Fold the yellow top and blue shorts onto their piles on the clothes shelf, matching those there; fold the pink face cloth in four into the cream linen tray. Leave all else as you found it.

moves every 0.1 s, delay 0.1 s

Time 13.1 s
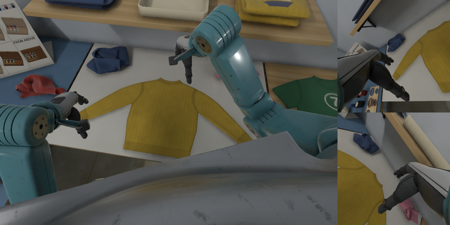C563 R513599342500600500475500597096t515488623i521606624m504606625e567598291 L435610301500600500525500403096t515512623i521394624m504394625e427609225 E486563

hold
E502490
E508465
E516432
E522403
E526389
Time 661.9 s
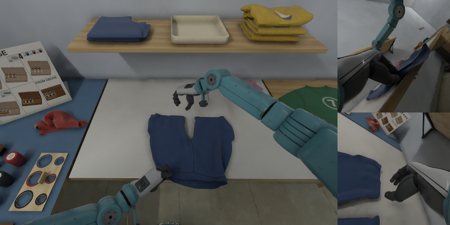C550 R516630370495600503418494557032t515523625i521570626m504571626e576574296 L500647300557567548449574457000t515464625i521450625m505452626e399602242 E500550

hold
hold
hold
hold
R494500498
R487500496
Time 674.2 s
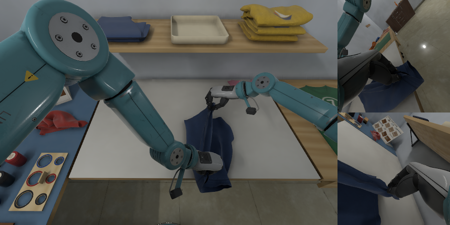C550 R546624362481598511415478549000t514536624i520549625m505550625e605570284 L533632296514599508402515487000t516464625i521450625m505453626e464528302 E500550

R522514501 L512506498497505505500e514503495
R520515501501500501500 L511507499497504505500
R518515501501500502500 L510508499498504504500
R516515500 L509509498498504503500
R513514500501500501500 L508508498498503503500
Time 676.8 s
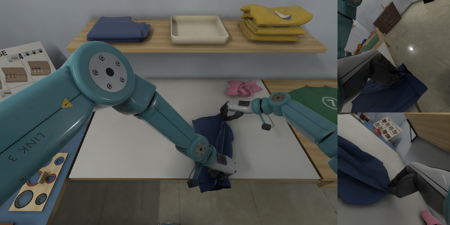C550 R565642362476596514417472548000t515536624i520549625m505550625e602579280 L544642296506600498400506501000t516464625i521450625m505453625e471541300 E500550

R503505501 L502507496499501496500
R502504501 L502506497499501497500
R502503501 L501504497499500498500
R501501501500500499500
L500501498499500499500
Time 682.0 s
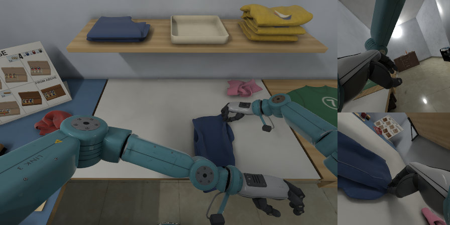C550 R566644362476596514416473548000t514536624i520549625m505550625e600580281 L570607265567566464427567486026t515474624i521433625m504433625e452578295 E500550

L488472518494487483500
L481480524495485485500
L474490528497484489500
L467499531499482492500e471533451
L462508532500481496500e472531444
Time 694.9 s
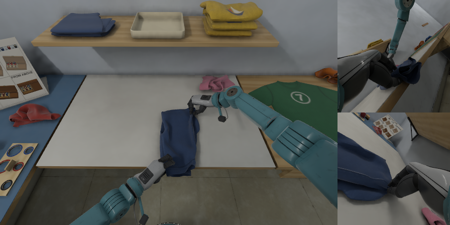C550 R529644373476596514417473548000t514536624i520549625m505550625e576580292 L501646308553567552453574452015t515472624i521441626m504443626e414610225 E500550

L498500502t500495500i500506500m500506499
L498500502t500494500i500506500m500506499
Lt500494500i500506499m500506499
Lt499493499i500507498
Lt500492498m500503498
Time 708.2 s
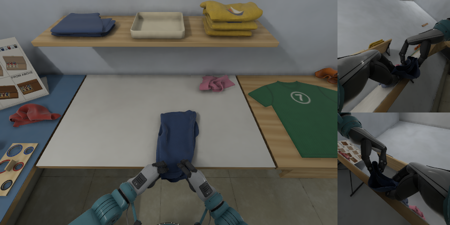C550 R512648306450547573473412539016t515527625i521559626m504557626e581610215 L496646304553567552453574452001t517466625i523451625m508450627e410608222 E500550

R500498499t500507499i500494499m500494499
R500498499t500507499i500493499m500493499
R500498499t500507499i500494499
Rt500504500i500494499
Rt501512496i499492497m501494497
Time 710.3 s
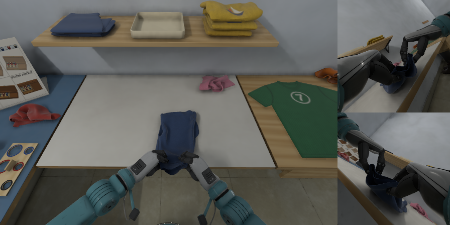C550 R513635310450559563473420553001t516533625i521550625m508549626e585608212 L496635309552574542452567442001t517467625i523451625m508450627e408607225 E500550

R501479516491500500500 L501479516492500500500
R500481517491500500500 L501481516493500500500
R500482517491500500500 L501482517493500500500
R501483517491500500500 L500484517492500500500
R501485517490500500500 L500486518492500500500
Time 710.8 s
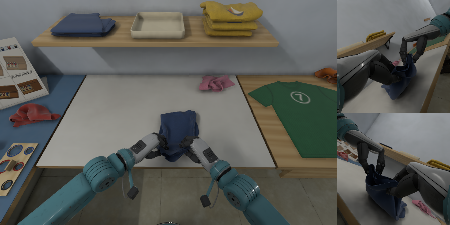C550 R513627317450568553473429565001t516533625i521549625m508549626e585609218 L496626316552579533452559435001t516467625i522451625m508451627e407607235 E500550

R500487517490500500500 L501488518492500500500
R501488518491500500500 L501489518493500500500
R501490516492500500500 L501491516494500500500
R501492514494500500500 L500493514495500500500
R500494510495500500500 L500495510496500500500
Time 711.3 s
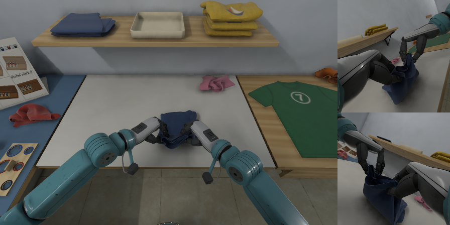C550 R513620326450576541473441576001t515533625i521549625m508549626e584611229 L497620325552582522452550427001t516467625i522451625m508451627e408606248 E500550

R500496508496500500500 L500496507497500500500
L500498504498500500500
hold
R501500500 L500500500
hold
hold
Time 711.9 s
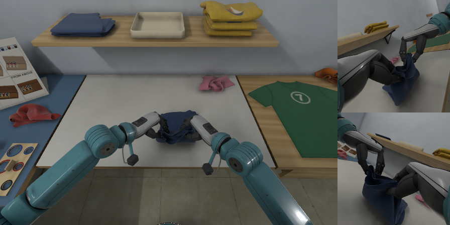C550 R513619329449578537473445579001t515533625i521549625m508549626e584611234 L497619328553583517452546425001t516467625i522451625m508451627e409605253 E500550

hold
B501500500
B510500500
B525500500
B538500500
B542500500
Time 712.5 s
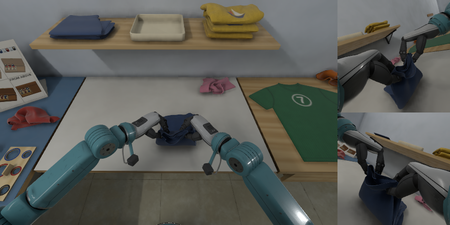C550 R514619330450578537473445579001t515533625i521549625m508549626e584611233 L497618328553583518452546425001t516467625i522451625m508451626e409605251 E500550

B537500500
B523500500
hold
hold
hold
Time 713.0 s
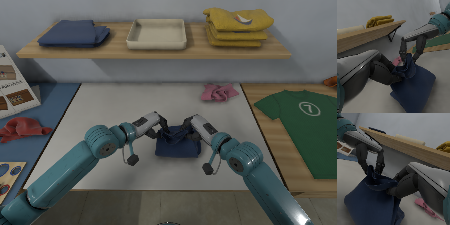C550 R514619329449578537473445579001t515533625i521549625m508549626e584611233 L497619327553583517452546425001t516467625i522451625m508451626e409605252 E500550

hold
hold
hold
hold
R500500502499500500500 L500500502499500500500
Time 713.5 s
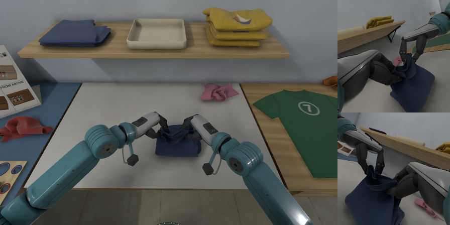C550 R514619329450578537473445579001t515533625i521549625m508549626e584611234 L497619328553583518452546425001t516467625i522451625m508451626e409605253 E500550

R500500504498500500500 L500500504498500500500
R500500506497500500500 L500500506497500500500
R501500508496500500500 L500501508497500500500
R501501510495500500500 L500502510496500500500
R501501511494500500500 L501502511495500500500
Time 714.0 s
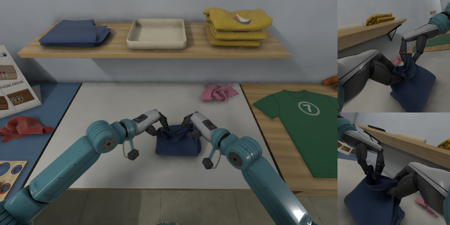C550 R514619332450580533473449582001t515533625i521549625m508549626e583611237 L497619330553584514452543423001t516467625i522451625m508451626e409604255 E500550

R500503513493500500500 L501503513494500500500
R500503515492500500500 L500503515494500500500
R501504516492500500500 L500505515494500500500
R501505515492501500500 L500506515493499500500
R501506515492501500500 L500506515493499500500
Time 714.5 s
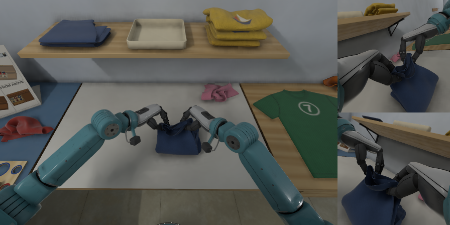C550 R514621339450583522473460588001t515533625i521549625m508549626e582610247 L497621337553585505452534419001t516467625i522451625m508451626e411602263 E500550

R501506515492500500500 L500506516494500500500
R501506516492500500500 L500508516494500500500
R501507516492500500500 L500508516493500500500
R501508516492500500500 L501508516494500500500
R501509516493500500500 L500509516495499500500
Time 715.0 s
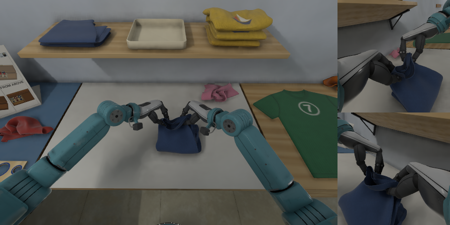C550 R514625346449586510473474593001t515533625i521549625m508548626e580607257 L498625345553585495453524415001t516467625i522451625m508451626e415599271 E500550

R501511516493500500500 L500512516495499500500
R501513517493500500500 L500514516494500500500
R501515517494500500500 L501515517494500500500
R501516516494500500500 L501516516495500501500
R501516515494501500500 L500517515495500501500
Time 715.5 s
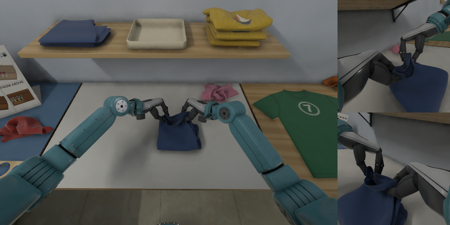C550 R515632355449586499473486595001t515533625i521549625m508548626e577604267 L498631353553583486453515413001t516467625i522452625m508451626e421596278 E500550

R501515514494501499500 L500517514495500500500
R500515513494500499500 L500515513496499500500
R501514511495500500500 L500514510496499500500
R501512508496500500500e499491512 L500512509497500501500
R501510506497500500500e501491511 L500511507497500501500
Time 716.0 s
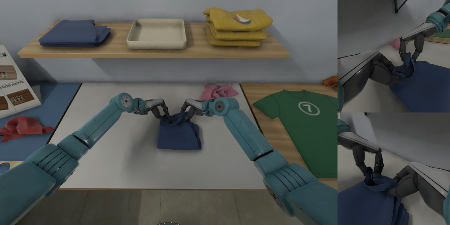C550 R515640361449586490473496596001t515533625i521549625m508548626e572599275 L498640359553582479453508412001t516467625i522452625m508451626e430592284 E500550

R502508506498500500500e499493509 L501508505498500500500
R500506504498500500500 L500507503
R500503502
hold
hold
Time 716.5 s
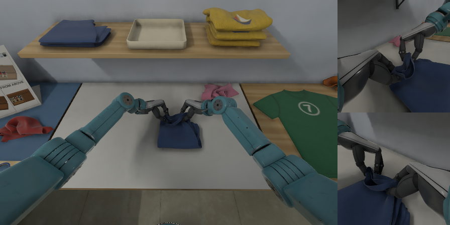C550 R515643363450585487473499596001t515533625i521549625m508548626e572597279 L498643361553581477453506412001t516467625i522452625m508451626e435590287 E500550

L500501500
hold
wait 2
R500501500 L500501501
R500502501501500500500 L500502501
R500503502502500500500 L500503502501500501500
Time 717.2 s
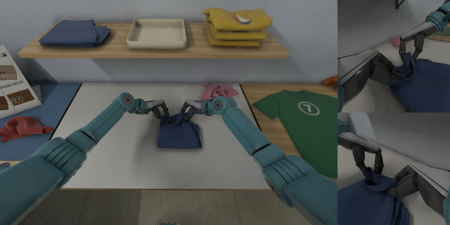C550 R515643363450585487473499596001t515533625i521549625m508548626e572597279 L498643362553582477453506412001t516467625i522452625m508451626e435590287 E500550

R501503502502500500500 L499503502
R501503501502500500500 L499503502501500500500
R500503501502500500500 L500503502501500500500
L500502501
hold
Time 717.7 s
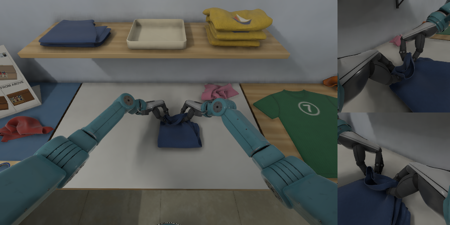C550 R515645364450586490473496596001t515533625i521549625m508548626e571597279 L498644362553582478453507412001t516467625i522452625m508451626e437589288 E500550

hold
R501500501501500500500t503528489i498486493m497491495 L500500500501500500500t502472489i497515493m497510494
R501500502502500500500t502514495i499499498m497502498 L500500501502500500500t501485494i498501498m497499497
R501500502503500500500t500499498i499515501m497515499 L499501502503500500500t500502498i500486501m497486499
R500500502503500500500t500492499i500518501m499516500 L499501502503500500500t500509499i500482501m498484500
R500500503504500500500t500488500i499517499m498517499 L499500502503500500500t500512500i500483499m498483500
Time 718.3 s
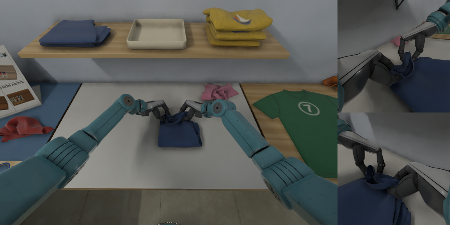C550 R515645365450586493473492596008t515534624i521558626m505558625e571597278 L498645363553583481453510412008t515466624i521443626m505442625e437590287 E500550

R500499503505500500500t500492501i500509499m499509500 L500499503504500499500t500508501i500491499m499492500
R500500503505500500500i500502500m499503500 L500500504505500499500t500502501i500498500m500497500
R500500504506500500500t500500501 L500500504505500500500
R499500505507500500500t500501500m500499500 L499500505506500500500t500499500i500501500
R500500506507500500500 L499499506506500500500m500501500
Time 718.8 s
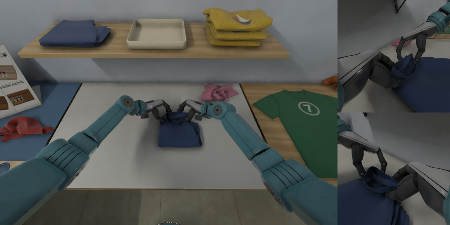C550 R515645367450587501473483595029t515525625i521569626m504569625e571598277 L498645365553584488453517413029t515475625i521431626m504431625e437591287 E500550

R500500506507500500500 L500500506506500500500
R500500507508500501500 L500499507507500500500
R500500507508500501500 L500500507507500500500
R500500507508500500500 L499500507506500500500
R500500507508500500500 L500500508506500500500
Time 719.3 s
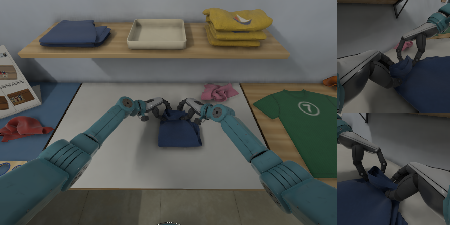C550 R515645371449585513473470592028t515525624i521568626m504569625e570599276 L498645369553585498453527416028t515475625i521432625m504432625e438591286 E500550

R500500508508500500500 L500499508507500501500
R501499508508500500500 L500499509507500500500
R501499508508500500500 L499499509506500500500
R500500508508500500500 L499499509506500500500
R500499509508501500500 L499499508507500500500
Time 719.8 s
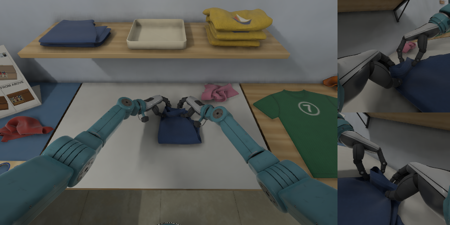C550 R516644375449583524473459587028t515525624i521568626m504569625e568599277 L497644374553584507453536419028t515475625i521432625m504432625e442589288 E500550

R501497509508501500500t499500500 L498497509507500500500
R503495510508500500500 L498495510506500500500
R503491508507500500500t499501500 L497491508505500500500
R505487505506500499500 L496487506505500500500
R505486501504500499500 L495486502
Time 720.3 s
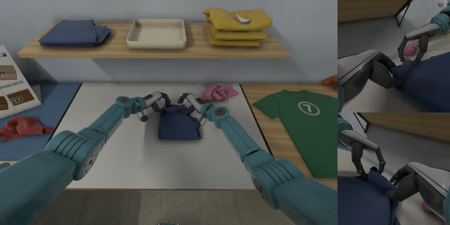C550 R517641380450578536474446580028t515525624i521568626m504569625e565598278 L496641379553583517453545424028t515475625i521432625m504432625e444586290 E500550

R505487498502500500500 L496486498502500500500
R504489495502500501500t500499500e515503494 L496489495502500500500
R504490493e516503493 L496490493
R504491492501500500500e513504492 L497490492501500500500
R504491493501500500500e511504492 L498491492
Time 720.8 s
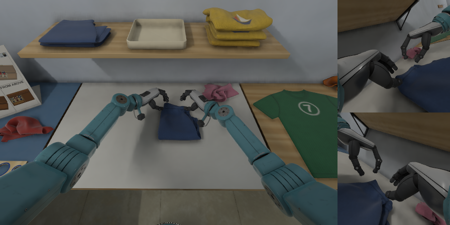C550 R519635378450577539474443578028t515525624i521568626m504569625e571600275 L494635377553583520453548426028t515475625i521432625m504432625e437592285 E500550

R503493493 L498493493
R502494494 L498495494501500500500
R501497496 L499497496e492502497
R500499498501500500500 Le495499499
L500499500
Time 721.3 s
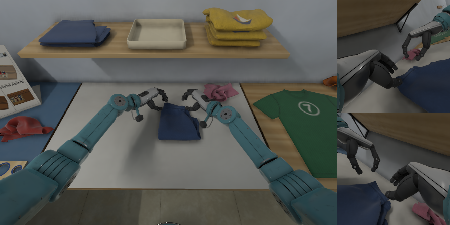C550 R520632376450577540474442577028t514525624i521568626m504569625e575601272 L493632374552583521453549427028t515475625i521432625m504432625e431595282 E500550

hold
hold
R501498495499500499500t501495500i500505500m500505500 L500499496500499501500t500505500i500495500m500494500
R502497489498501497500t501490500i500510500m500510500 L500498490500497502500t500510500i500490500m500490500
R504496483498501495500 L501496483500496504500
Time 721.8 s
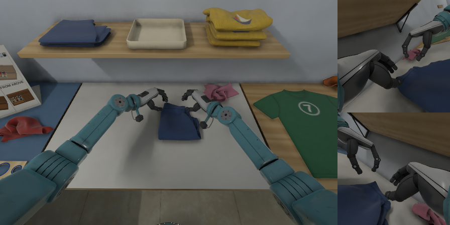C550 R520632375450577540473442577031t515524624i522569626m504570625e576602271 L493632374552583521453549426030t515476625i521431625m504431625e430595281 E500550

R505495478498502494500t500495500 L502495478499495505500
R506495474497503493500 L504496474499493506500
R506496472497503492500 L504497472500492507500
R505498471497503491500 L503497472500492508500
R503499471497503491500 L503498473500492508500
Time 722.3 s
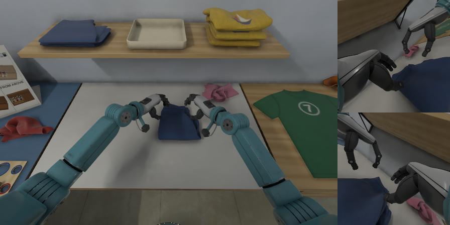C550 R524630362462584538470450581048t515515625i522578626m504579625e576608259 L494630361540588526457543421048t515484625i521422625m504422625e425602270 E500550

R501500472496503491500 L503500474500492508500e508514476
R500501473496503492500e498506480 L503502473500492508500e505510479
R499505473497503492500e503504482 L504506473500492508500e504508481
R499509474497503492500e500504481 L506510474500493507500e505507482
R499512476497503493500e496504481 L507512476500494506500e505506484
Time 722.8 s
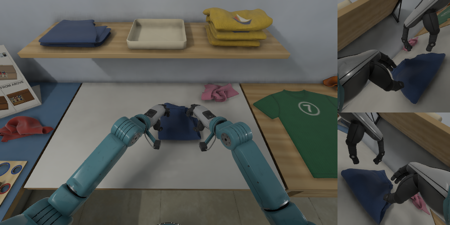C550 R525631347478591535468459586048t515515625i522578626m504579625e574612247 L495631347523592531463538415048t515485625i521422625m504422625e429609258 E500550

R499513479497502494500e498503484 L507513478499494506500e504505487
R499512483498502495500e503501489 L506512483499495505500e503503491
R499509488499501496500e504500494 L504509488500497504500e502502494
R499505494e502500497 L502505494500498502500e501501497
R500502498499500499500
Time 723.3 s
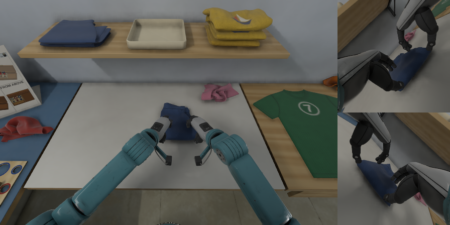C550 R525637338488594532468465588048t515515625i522578626m504579625e574613239 L497637338512594532468534412048t515485625i521422625m504422625e431611251 E500550

hold
L500500500
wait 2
R500502501 L500502500
R500505501 L500505500e495498504
R500508501 L500508501e493498505
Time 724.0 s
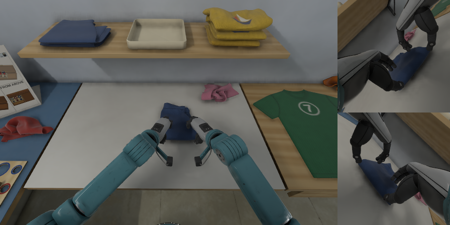C550 R525637337488594532468466588048t515515625i522578626m504579625e574613239 L497637337512594532468534411048t515485625i521422625m504422625e431612251 E500550

R500511501 L500509502e494498505
R500511502 L500510502
R500511501 L500511502
R499510501 L500511501
R500511501 L500511501
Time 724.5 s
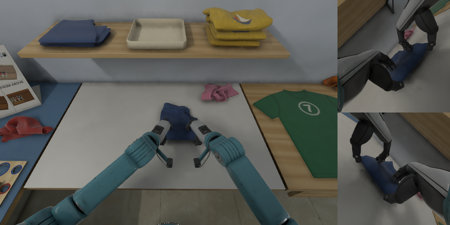C550 R525642338488594532467466588048t515515625i522578626m504579625e574613239 L498642338512594532468534412048t515485625i521422625m504422625e429611253 E500550

R500509502 L500508501
R500507501 L500506501
hold
L500501500
hold
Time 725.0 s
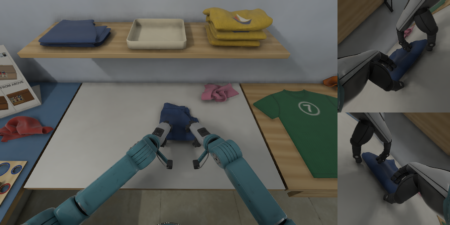C550 R525646339488594532467466588048t515515625i522578626m504579625e573613239 L498646339512594532468534411048t515485625i521422625m504422625e430611252 E500550

hold
R500501501501500500500t500507500i500494500m500495500 L500501501501500500500t500493500i500505500m500505500
R500501502502500501500 L500501502502500499500
R500501503503500501500t500506500i500494500m500495500 L500501503503500499500t500494500i500505500m500505500
R500501503503500501500t500505500i500494500m500495500 L500501503t500495500i500505500m500505500
R500501502503500501500t500504500i500494500m500495500 L500501503503500499500t500496500i500505500m500505500
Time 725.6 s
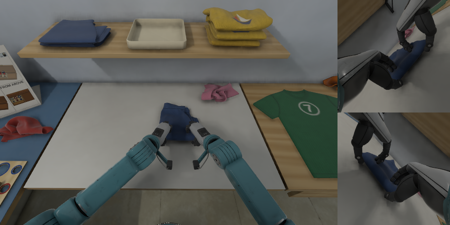C550 R525646340487593534468464587036t515522625i521573626m504574625e573613239 L498646339513593534469537412037t515478625i521427625m504427625e430611252 E500550

R500501502503500501500t500504500i500494500m500495500 L500500503503500499500t500496500i500505500m500505500
R500501502t500505500i500494500m500495500 L500501502503500499500t500495500i500505500m500505500
R500501503502500501500t500505500i500493500m500495500 L501501502t500495500i500505500m500505500
R499501503503500501500t500505500i500493500m500495500 L501502502502500500500t500495500i500505500m500505500
R499501503503501501500t500505500i500493500m500495500 L501501503503500499500t500495500i500505500m500506500
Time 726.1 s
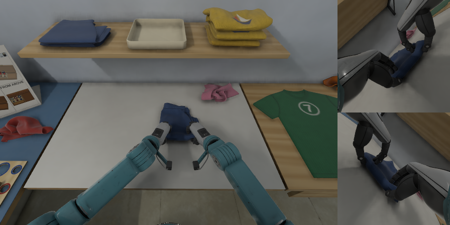C550 R525647341486591538468459586022t515528625i522563626m504566625e573613238 L498646341514591538469541414023t515472625i521434625m504434626e431612251 E500550

R500501502503501501500t500506500i500492500m500494500 L500501502503500499500t500494500i500506500m500506500
R500501502502500501500t500506500i499492499m500494500 L500501503503500499500t500494500i500506500m500506500
R500501503502500501500t500507499i499491498m500494499 L500501503t500493499i500506499m500507499
R500501503503500501500t500508499i500491498m500494499 L500501503502500499500t499492499i500507499m500507499
R500501503t500503499i500495499m500494500 L500501503503500499500t499495499i500507499m500507499
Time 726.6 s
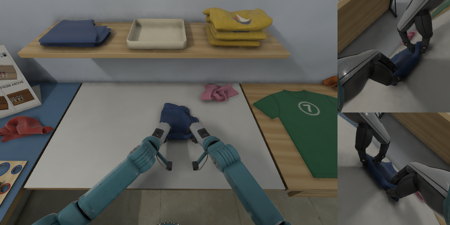C550 R524647342484589542470455584010t516532625i521556627m504559626e572614238 L498647342516589542470545416013t516468625i521440626m504441626e432612250 E500550

R500502503502500500500i499497499m500494500 L500502503503500499500t499497499m500507499
R500502503503500501500m500493499 L500502503502500500500i500507500m500502499
R500502503503500501500m500492499 L500502503502500500500i500507499
Ri500496499m501494499 Li500508499
Rt500514496i500490497m501495497 Lt500490498i499506498m501505498
